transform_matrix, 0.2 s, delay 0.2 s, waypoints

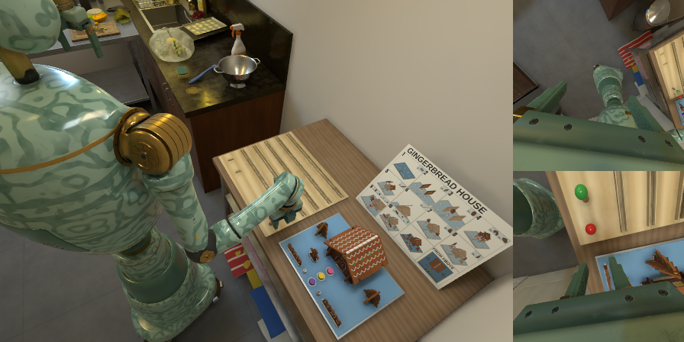R 178 -508 113, -1 -1 -100, 71 -71 0, 38. L 346 223 520, 0 0 -100, 0 -100 0, 110. Base. Camera -287 -529 942, 62 16 -77, 29 -96 3
right matrix: 0.706 0.708 -0.006 0.178 0.708 -0.706 -0.009 -0.508 -0.010 0.002 -1.000 0.113; gripper: 0.038
left matrix: 1.000 0.001 0.000 0.346 0.001 -1.000 0.000 0.223 0.000 0.000 -1.000 0.520; gripper: 0.110
base: 0.000 0.000 0.000

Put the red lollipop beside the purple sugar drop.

right matrix: 0.706 0.709 0.001 0.217 0.709 -0.706 -0.004 -0.467 -0.002 0.003 -1.000 0.104
left matrix: 1.000 0.001 0.000 0.346 0.001 -1.000 -0.001 0.223 0.000 0.001 -1.000 0.520
